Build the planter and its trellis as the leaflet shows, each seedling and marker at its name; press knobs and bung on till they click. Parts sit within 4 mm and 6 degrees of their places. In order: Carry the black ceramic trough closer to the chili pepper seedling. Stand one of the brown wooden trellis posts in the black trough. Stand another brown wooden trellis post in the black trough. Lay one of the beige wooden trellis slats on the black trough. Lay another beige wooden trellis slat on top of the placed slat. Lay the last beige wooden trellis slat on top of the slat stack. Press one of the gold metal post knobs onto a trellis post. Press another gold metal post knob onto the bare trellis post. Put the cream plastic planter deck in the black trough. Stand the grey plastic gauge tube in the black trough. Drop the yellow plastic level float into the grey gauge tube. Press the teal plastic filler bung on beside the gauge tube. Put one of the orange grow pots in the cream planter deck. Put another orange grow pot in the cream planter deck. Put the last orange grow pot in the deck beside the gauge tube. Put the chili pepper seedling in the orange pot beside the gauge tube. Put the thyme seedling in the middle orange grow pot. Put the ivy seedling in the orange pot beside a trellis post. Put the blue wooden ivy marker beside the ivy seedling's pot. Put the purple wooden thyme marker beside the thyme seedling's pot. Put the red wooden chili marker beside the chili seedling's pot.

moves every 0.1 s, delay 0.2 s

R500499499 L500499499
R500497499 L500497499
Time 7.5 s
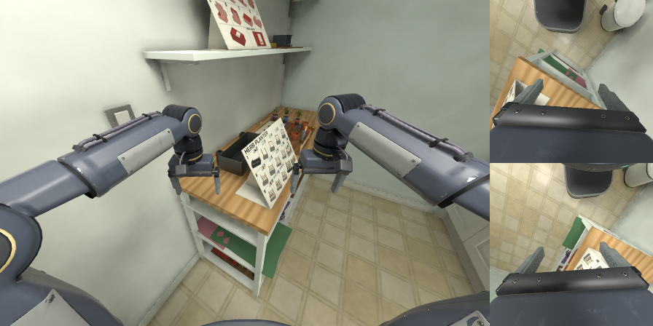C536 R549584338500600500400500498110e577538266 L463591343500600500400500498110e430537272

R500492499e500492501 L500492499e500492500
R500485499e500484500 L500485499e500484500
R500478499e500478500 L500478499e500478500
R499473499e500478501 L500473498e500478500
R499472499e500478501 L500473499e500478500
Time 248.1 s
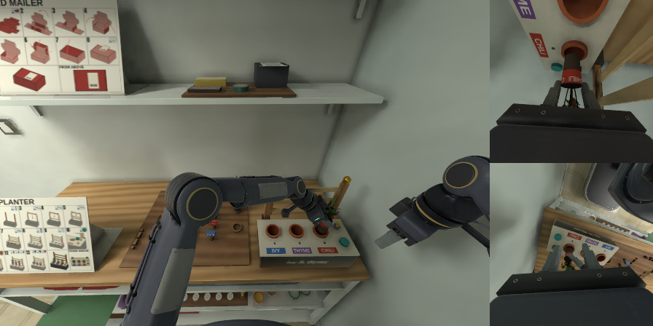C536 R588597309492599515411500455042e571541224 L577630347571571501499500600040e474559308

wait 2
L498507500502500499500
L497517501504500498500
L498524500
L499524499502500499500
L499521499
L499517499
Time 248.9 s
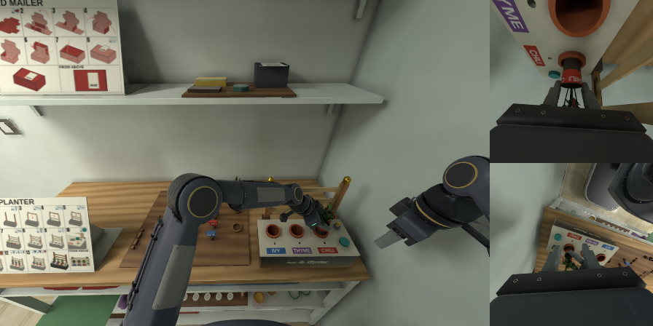C536 R588597309492599515411500455042e571541224 L577637347572569503499497600040e473561311

L499512499
L499508499
L499503499
hold
hold
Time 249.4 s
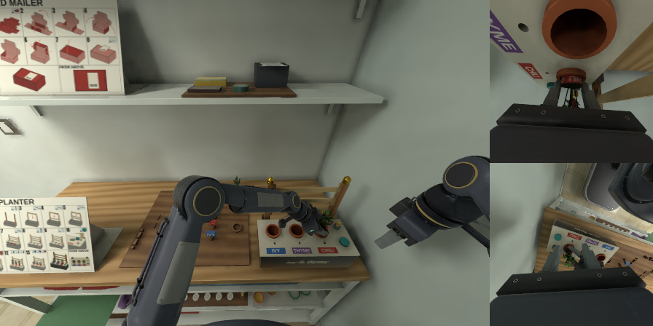C536 R588597309492599515411500455042e571541224 L577645347572569504498496600040e474565314

hold
L499499499500500500523
hold
hold
hold
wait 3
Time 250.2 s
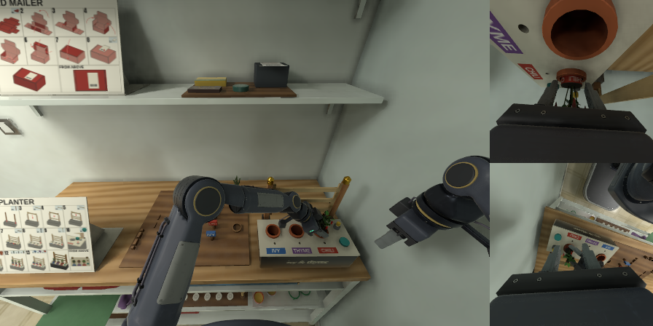C536 R588597309492599515411500455042e571541224 L577645347572569504498496600060e474565314

hold
L494495499
L486487499
L478481498
L474479497500500501500
L468482494499500502500e477480487
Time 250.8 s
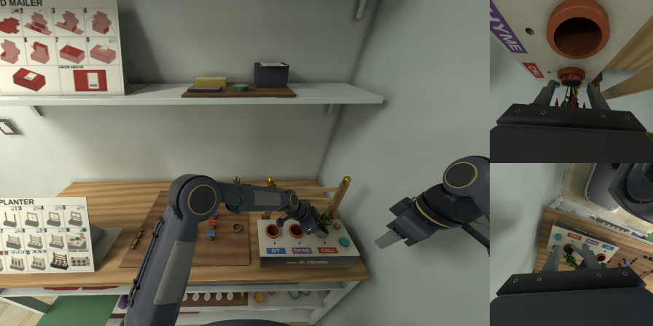C536 R588597309492599515411500455042e571541224 L573642347572569504498496600063e471564313

L462485490498500503500e474479485
L452487488497499503500e466478483
L443488488496499504500
L436489491496499505500
L434491495495500505500
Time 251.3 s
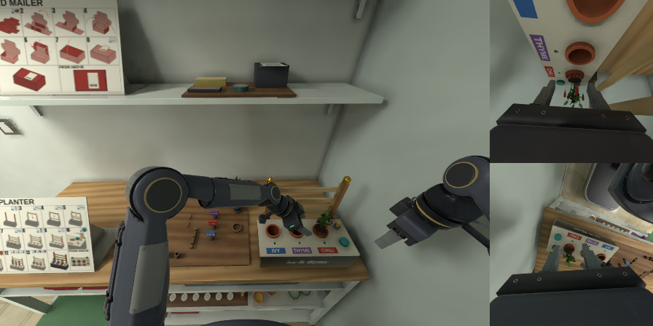C536 R588597309492599515411500455042e571541224 L551633342568573502497499600063e453551305

L434493503495499504500
L436495512496498504500
L438496521497498503500
L442496531498497502500
L448497538498496501500
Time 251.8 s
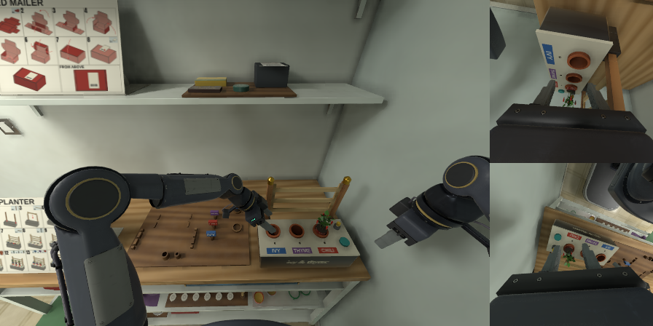C536 R588597309492599515411500455042e571541224 L521630344564577499495506600063e437547297

L451497543499496501500
L453498547501496500500
L456500548502495499500
L457502550502494499500
L460505551502495499500e496521523
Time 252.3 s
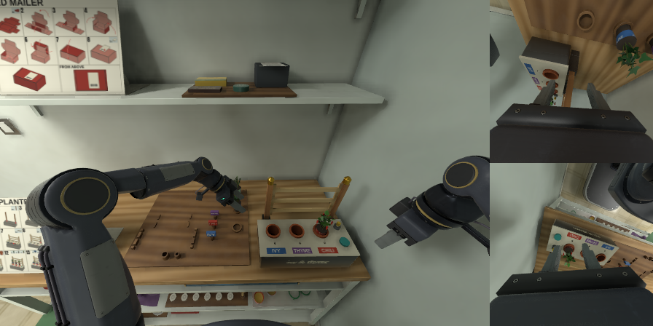C536 R588597309492599515411500455042e571541224 L495629366563578502488507599063e428550299

L465509552502495498500
L471514553503494497500
L479519552503494497500
L489523549504494497500
L498524544504495497500
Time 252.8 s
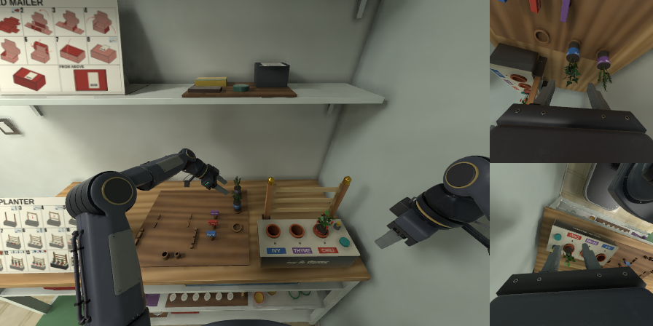C536 R588597309493599515411500455042e571541224 L476634393565575511479504598063e424563311

L504522537503496497500
L506518528503496498500
L506513519502497498500
L504506510
L502502504
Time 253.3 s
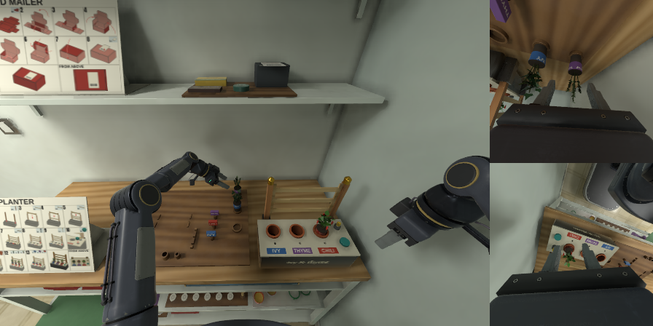C536 R588597309493599515411500455042e571541224 L475645412567572519472501596063e428582325

hold
hold
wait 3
L501500499
hold
hold
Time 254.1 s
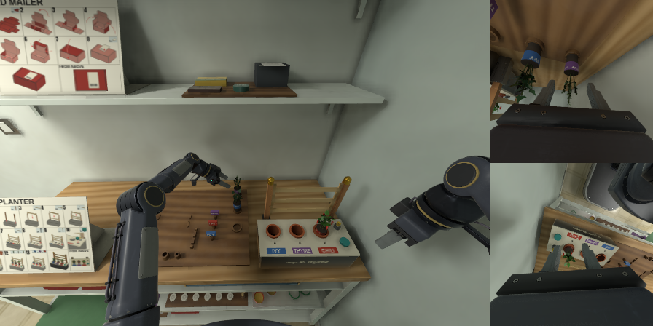C536 R588597309493599515411500455042e571541224 L476646414568571520471500596063e429585327

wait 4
L507505500
L514512502
L520518504
L521519505
L520518504
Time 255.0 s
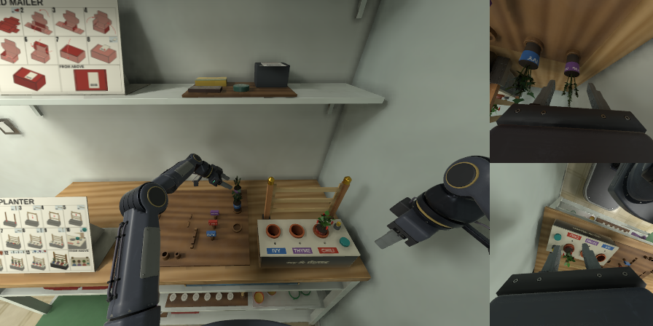C536 R588597309493599515411500455042e571541224 L479649415568571520471500596063e430586328

L516516504
L512512503
L509508501
L504503500
L501501499
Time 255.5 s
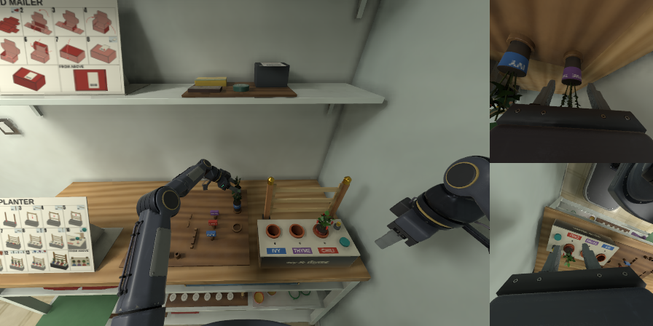C536 R588597309493599515411500455042e571541224 L488658418568571520471501596063e436594332

hold
hold
L499499499501500500496
hold
hold
L500499499
